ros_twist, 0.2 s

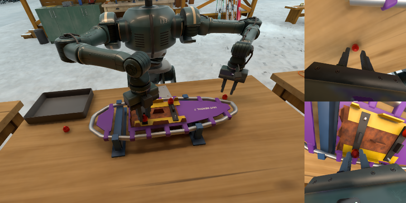R 524 -77 108, 0 1 -100, -47 88 1, 24. L 349 350 52, 0 0 -100, -60 -80 0, 32. Base. Camera 917 -69 501, -77 5 -64, 10 99 -4

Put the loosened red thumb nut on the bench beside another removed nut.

right_twist: {linear: {x: 0.000, y: 0.000, z: 0.006}, angular: {x: 0.00, y: 0.01, z: 1.18}}
right_gripper: {position: 0.000}
left_twist: {linear: {x: 0.000, y: 0.000, z: 0.000}, angular: {x: 0.00, y: 0.00, z: 0.00}}
left_gripper: {position: 0.032}
cmd_vel: {linear: {x: 0.000, y: 0.000}, angular: {z: 0.00}}
